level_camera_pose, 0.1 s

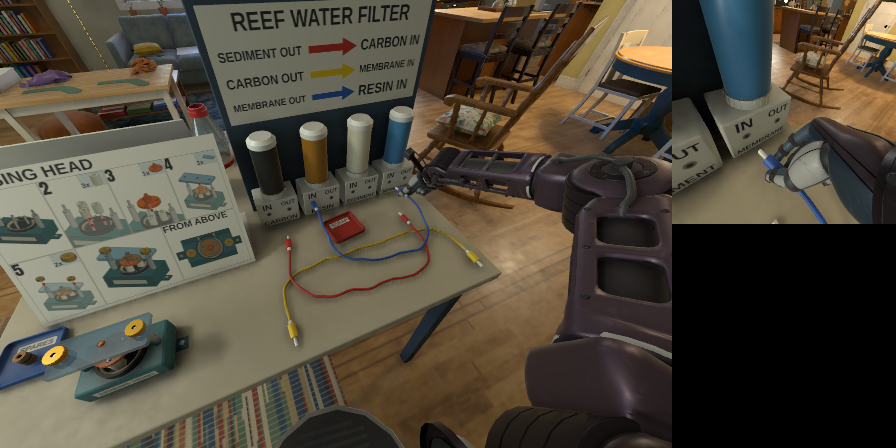R 202 451 560, -48 86 17, 59 17 79, 8, tips 17 25 106, 18 49 106, 2 42 100, -8 32 49, -17 32 46. Base. Camera 498, 0 72 69, 100 0 0
R550613390452586517559517579008t500500500i500500500m500500500r500500500l500500500 B500500500

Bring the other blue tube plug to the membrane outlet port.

R559613394453587518563518576000t499519493i499493498m501495497l500500501
